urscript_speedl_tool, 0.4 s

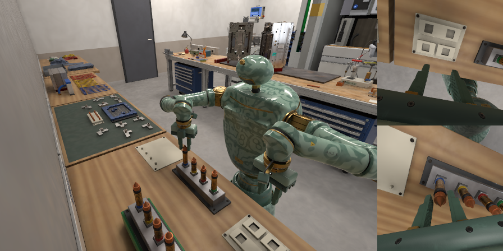R -31 544 779, 0 100 -1, 94 -1 -35, 29. L 234 491 437, 0 100 1, -58 -1 82, 40. Base. Camera 700, -1 48 88, 100 2 0

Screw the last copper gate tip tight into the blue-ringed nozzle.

speedl(in_tool([0.001, 0.000, -0.002, 0.01, 0.00, -1.59]), a=5) # right
rq_move(189) # right
speedl(in_tool([0.000, 0.000, 0.000, 0.00, 0.00, 0.00]), a=5) # left
rq_move(162) # left
set_base([0.000, 0.000, 0.000])
